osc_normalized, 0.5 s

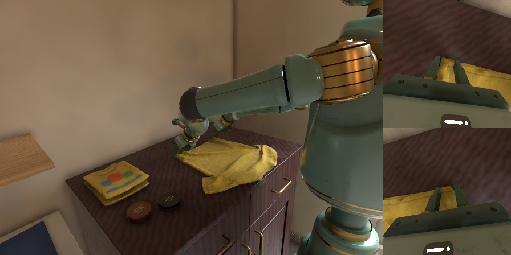R 639 -87 37, 64 0 -77, 0 -100 1, 33. L 643 157 36, 64 0 -77, 0 -100 0, 33. Base. Camera -78 726 487, 69 -63 -35, -69 -72 -6

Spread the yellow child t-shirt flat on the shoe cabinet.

[0.001, 0.002, -0.113, 0.000, 0.000, 0.000, 0.41, 0.000, 0.003, -0.113, 0.000, 0.000, 0.000, 0.39, 0.000, 0.000, 0.000]
